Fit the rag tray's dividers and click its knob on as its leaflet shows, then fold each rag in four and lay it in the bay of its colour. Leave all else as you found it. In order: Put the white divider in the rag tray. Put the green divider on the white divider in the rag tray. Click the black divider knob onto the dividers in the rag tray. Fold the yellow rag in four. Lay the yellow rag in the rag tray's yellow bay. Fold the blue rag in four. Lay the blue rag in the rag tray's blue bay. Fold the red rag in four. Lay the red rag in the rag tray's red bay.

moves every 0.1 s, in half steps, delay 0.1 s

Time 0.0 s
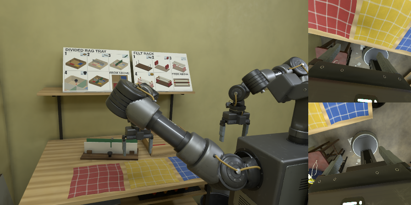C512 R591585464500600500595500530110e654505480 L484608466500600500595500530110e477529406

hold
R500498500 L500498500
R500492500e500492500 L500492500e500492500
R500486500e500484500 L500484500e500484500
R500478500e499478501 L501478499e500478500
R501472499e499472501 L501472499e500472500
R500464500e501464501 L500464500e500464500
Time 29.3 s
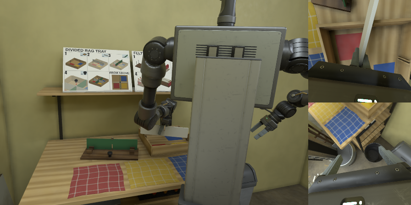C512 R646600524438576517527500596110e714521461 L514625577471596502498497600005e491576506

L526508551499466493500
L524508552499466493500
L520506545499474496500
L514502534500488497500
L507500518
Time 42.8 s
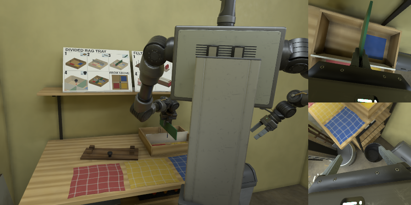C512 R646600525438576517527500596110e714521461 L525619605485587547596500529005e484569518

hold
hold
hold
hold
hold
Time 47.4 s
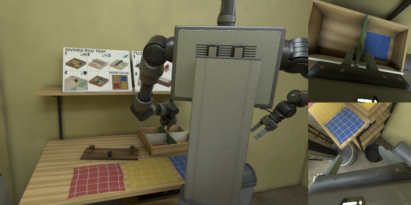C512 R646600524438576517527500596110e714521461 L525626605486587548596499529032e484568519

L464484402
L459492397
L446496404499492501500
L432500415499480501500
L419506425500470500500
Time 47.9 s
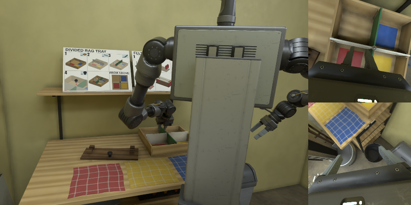C512 R646600524438576517527500596110e714521461 L515620582485587548595500531032e470573500

L409510435500464500500
L404512441499462501500
L401512441499460501500
L401510441500460500500
L404510441500462500500
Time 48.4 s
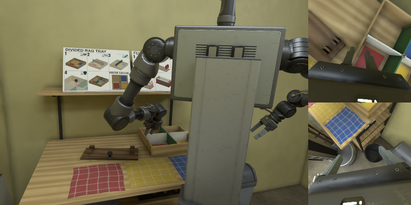C512 R646600524438576517527500596110e714521461 L492622565471587540581500559032e455570486

L407510441499462501500
L404510441499460501500
L405510442500462500500
L404510441500462500500
L404510438500462503500
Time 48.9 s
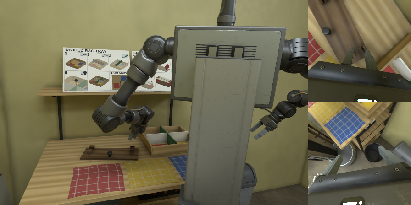C512 R646600524438576517527500596110e714521461 L464625547459587526553500585032e446567465

L405510439500460503500
L407510441499460501500
L408510442500462500500
L428508453500470500500
L463504477
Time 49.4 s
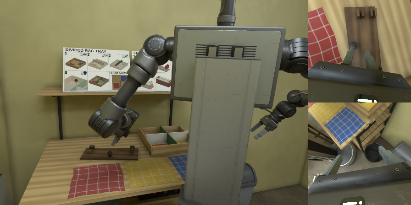C512 R646600524438576517527500596110e714521461 L441627533453587511523500597032e449567452

hold
hold
L501500501
hold
hold
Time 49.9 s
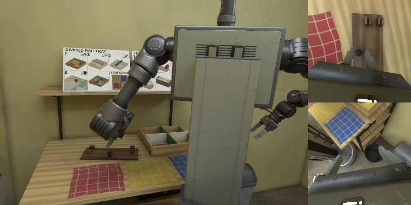C512 R646600524438576517527500596110e714521461 L437628530452587508517500599032e451567450

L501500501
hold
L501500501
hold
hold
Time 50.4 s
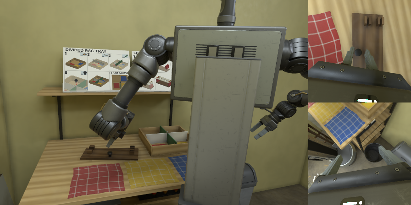C512 R646600524438576517527500596110e714521461 L437628530452587508517500599032e450567450

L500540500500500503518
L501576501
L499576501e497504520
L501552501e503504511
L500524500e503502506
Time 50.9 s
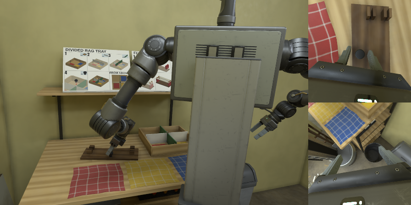C512 R646600524438576517527500596110e714521461 L437641531450586508517501599050e449568454

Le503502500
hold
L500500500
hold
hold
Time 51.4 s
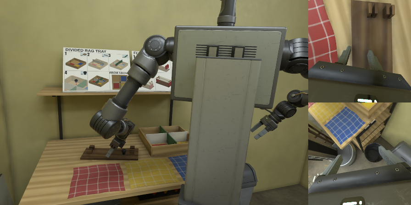C512 R646600524438576517527500596110e714521461 L437643531451587508517500599050e450568455

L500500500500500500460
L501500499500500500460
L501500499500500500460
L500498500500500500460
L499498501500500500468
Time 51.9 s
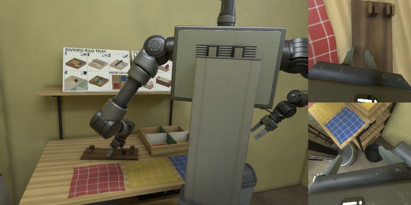C512 R646600524438576517527500596110e714521461 L437643530451587508517500599024e450568455

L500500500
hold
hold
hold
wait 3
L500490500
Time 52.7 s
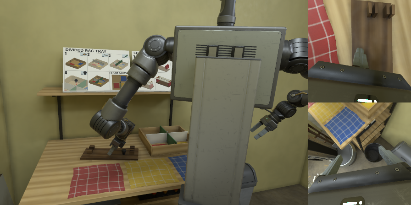C512 R646600524438576517527500596110e714521461 L437643531451587508517500599000e450568455

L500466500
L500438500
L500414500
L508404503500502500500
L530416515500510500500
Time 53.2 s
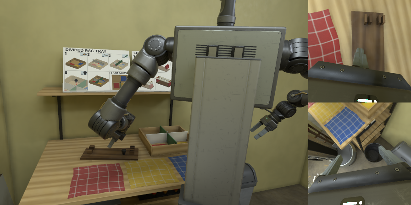C512 R646600524438576517527500596110e714521461 L437628531451587509517500598000e449567452

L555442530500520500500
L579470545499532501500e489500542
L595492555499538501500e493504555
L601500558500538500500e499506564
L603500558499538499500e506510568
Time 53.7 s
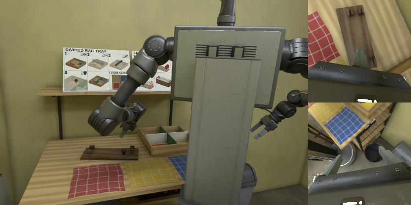C512 R646600524438576517527500596110e714521461 L456618541454586520541500591000e446566458

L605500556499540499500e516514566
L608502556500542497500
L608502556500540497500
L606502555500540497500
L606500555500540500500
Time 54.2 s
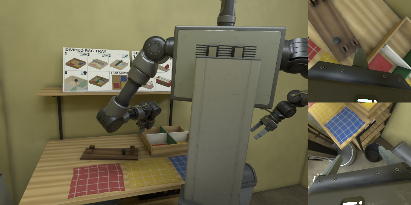C512 R646600524438576517527500596110e714521461 L486618557465587536573501569000e452570480

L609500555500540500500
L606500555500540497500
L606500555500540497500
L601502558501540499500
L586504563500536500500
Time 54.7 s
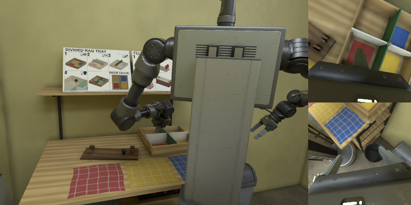C512 R646600524438576517527500596110e714521461 L511618570479587545591501541000e463573493

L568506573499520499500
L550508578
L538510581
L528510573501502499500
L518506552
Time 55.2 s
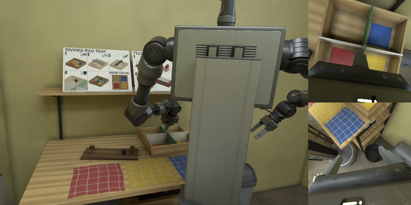C512 R646600524438576517527500596110e714521461 L527620592485587547596501529000e480571512

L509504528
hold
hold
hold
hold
